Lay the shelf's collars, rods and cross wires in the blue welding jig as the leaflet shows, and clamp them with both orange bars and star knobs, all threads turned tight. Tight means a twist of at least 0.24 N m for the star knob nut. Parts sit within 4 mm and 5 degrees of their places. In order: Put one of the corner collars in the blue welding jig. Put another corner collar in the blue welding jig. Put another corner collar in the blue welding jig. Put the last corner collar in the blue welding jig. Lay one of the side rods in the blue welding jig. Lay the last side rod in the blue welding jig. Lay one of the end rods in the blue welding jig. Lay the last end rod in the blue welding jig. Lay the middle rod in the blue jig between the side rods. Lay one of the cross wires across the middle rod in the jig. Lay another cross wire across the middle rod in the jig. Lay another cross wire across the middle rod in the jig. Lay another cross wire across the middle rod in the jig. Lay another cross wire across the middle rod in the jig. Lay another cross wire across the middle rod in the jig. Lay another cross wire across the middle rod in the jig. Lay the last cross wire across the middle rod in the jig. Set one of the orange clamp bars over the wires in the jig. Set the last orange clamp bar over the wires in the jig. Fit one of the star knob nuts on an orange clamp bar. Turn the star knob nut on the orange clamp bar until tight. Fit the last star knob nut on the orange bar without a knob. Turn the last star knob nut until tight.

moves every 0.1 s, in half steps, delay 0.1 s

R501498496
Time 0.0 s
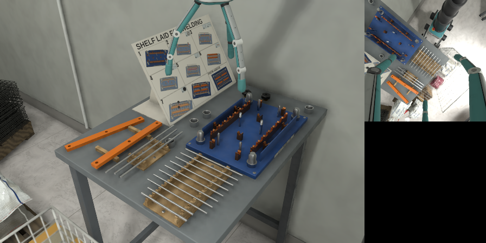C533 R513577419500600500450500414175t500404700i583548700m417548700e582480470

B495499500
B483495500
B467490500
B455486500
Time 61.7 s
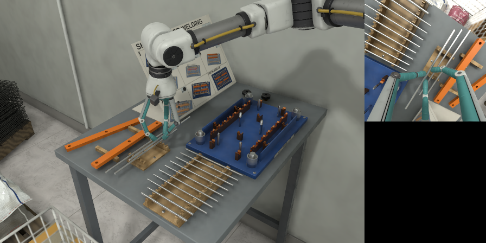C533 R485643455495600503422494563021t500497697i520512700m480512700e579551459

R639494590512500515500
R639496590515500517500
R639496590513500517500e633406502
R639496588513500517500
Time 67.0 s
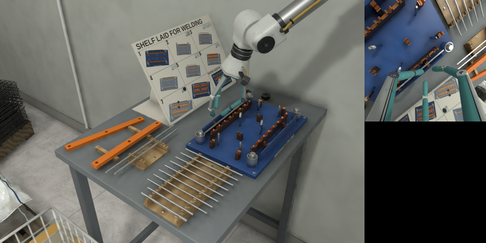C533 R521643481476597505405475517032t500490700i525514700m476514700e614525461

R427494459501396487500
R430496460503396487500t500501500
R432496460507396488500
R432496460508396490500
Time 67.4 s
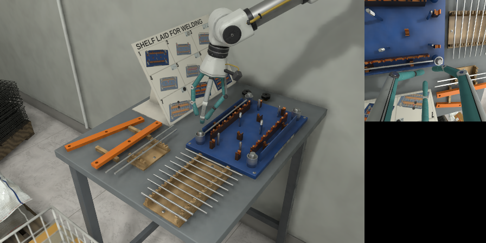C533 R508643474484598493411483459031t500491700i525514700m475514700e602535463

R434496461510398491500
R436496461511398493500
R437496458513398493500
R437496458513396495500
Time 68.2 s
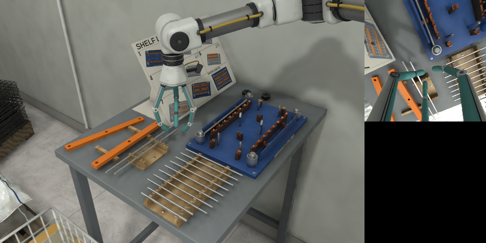C533 R486643462500600498509498400031t500491700i525514700m475514700e576553458

R422506448514398507500
R422514448512402507500
R435524457508420506500
R456530468506442507500
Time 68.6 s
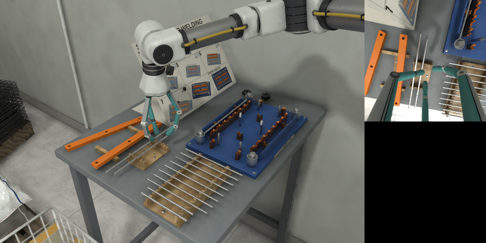C533 R472645454496600504563506423031t500491700i525514700m475514700e565558453

R479524485503468505500
R494512493503484503500
hold
hold
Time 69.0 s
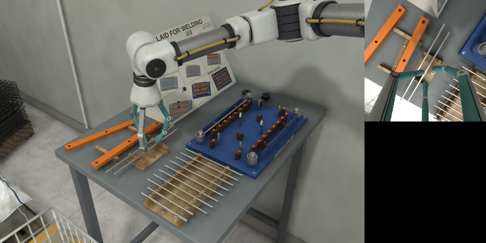C533 R468649451494600506577509437031t500491700i525514700m475514700e564560452

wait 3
R503496497
hold
R506496498
hold
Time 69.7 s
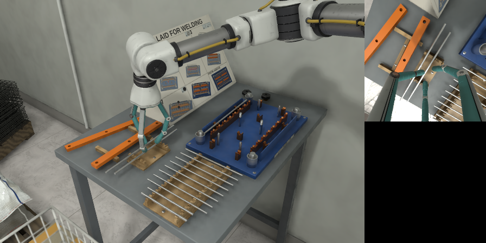C533 R468649451493600506577509437031t500491700i525514700m475514700e564560453

hold
R501496498
hold
R499500498
R499510498500502500500
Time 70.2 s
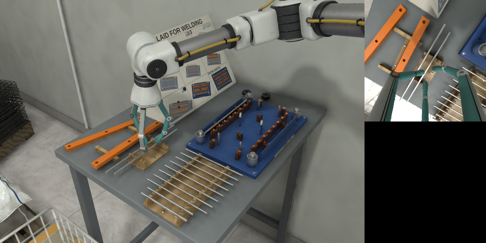C533 R468649451493600506577509437031t500491700i525514700m475514700e564560453

R498520499
R499526498
R500524500
R502518499
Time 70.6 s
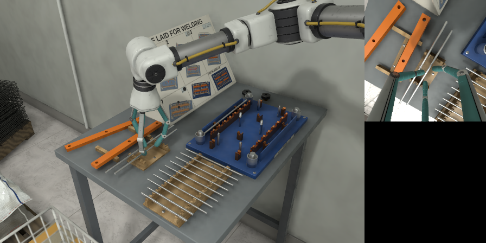C533 R467653451494600506577508437031t500491700i525514700m475514700e563562452

R502510499
R501504498
hold
hold
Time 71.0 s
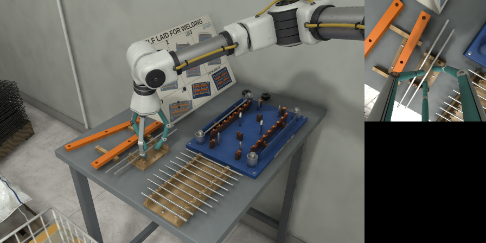C533 R467655452493600506577509437031t500492700i525514700m475514700e563562451

hold
Rt500505499i497498500m503498500
hold
Rt500505499i497498500m503498500
Rt500505498i496498499m503498499
Rm504498499
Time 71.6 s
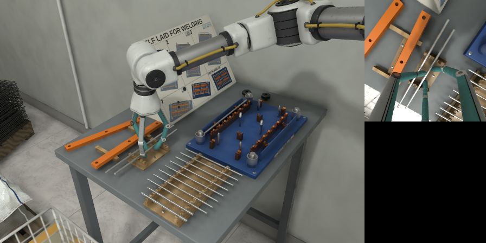C533 R467655452493600506577509437024t500496699i522513700m478513700e563562451

Rt500505498i496498499
Rm503497499
Rt500505498i497497499
Ri498496499m502496499
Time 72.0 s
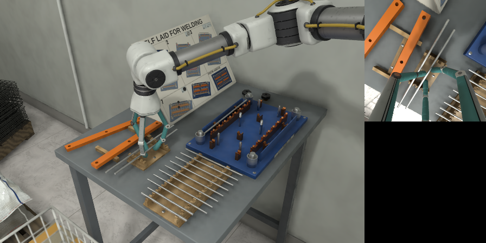C533 R467655452493600506577509437021t500497698i520513699m480513699e563562451

Ri498496500
Ri499496500m501496500
hold
hold
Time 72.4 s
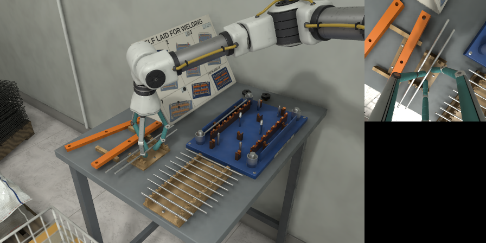C533 R467655452493600506577509437021t500497698i520512700m480512700e563562451

R501480498
R504462499
R510438499
R525428502498500499500
